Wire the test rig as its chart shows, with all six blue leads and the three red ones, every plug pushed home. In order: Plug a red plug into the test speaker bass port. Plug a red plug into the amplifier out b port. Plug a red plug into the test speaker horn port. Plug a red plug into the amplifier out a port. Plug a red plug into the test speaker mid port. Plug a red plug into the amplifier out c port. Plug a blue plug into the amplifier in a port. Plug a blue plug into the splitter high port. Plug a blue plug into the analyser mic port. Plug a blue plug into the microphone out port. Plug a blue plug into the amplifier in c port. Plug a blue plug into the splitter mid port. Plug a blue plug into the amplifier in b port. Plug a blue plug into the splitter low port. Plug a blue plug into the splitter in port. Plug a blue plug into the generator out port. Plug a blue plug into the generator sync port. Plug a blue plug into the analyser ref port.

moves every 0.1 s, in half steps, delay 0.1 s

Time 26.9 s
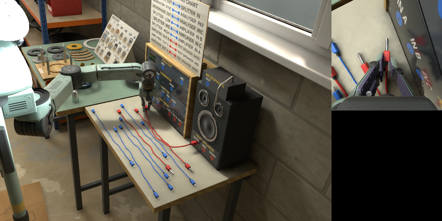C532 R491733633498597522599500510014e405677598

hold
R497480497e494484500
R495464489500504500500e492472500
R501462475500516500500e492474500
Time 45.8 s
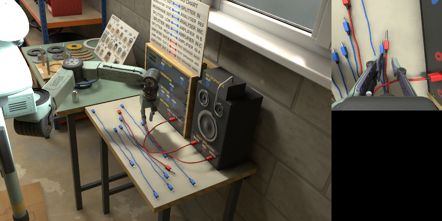C532 R493724593494598520595499532024e408668597

R500500500
hold
R501500498
R507500479500502500500
R510504464
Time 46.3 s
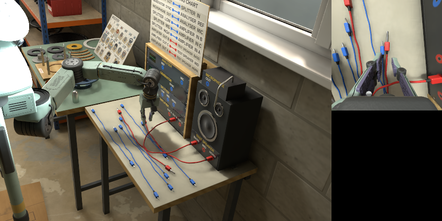C532 R493724594494598520595500532024e408668597

R508516469500502500500
R504528486
R501532498
R501530502e501510502
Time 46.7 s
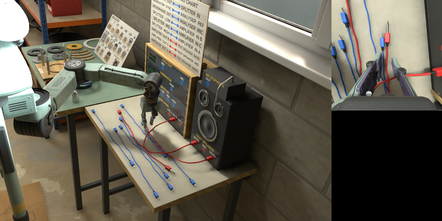C532 R495728588494598520595500531024e411669596

R496522509
R495512518
R493506525
R491502527
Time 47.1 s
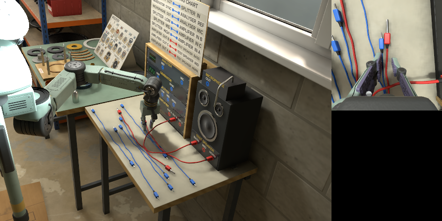C532 R494732590494598520595500531024e410671597

R491500527
R492498529
R491500527
R493500525
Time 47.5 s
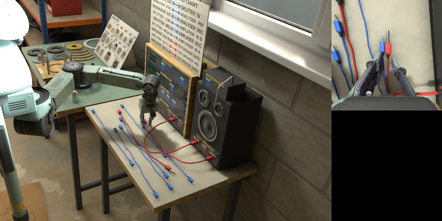C532 R493732596494598520595500531024e407672597

R496500514
hold
hold
R500500500500500500476
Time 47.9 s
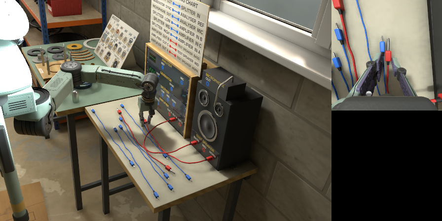C532 R492732599494598520595500531024e406672598

hold
hold
hold
hold
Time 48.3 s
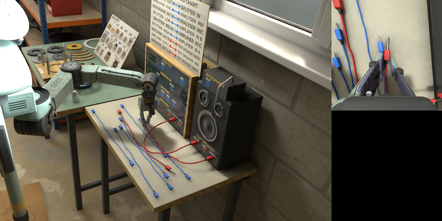C532 R492732599494598520595500531015e406672598

hold
hold
hold
hold
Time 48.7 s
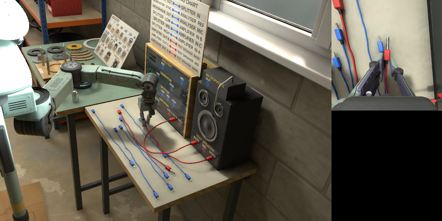C532 R492732599494598520595500531014e406672598

hold
R500480500500502500500e499482498
R500462500500506500500
R502462499500518500500
R504476499501528502500
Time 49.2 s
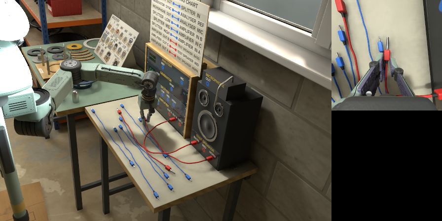C532 R492728599494598521596499529014e405669597

R506484498501534502500
R508484498500536500500
R508484498500538500500e492492500
R508484498498538501500e492492500
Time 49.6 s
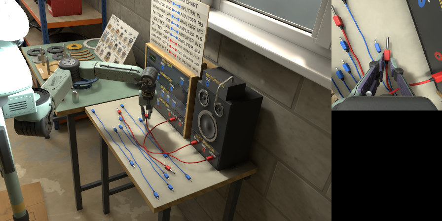C532 R493724599499598522600500507014e404668597

R508484498498538501500e492492500
R508484498500538500500
R510484497500538500500
R510484497500538500500
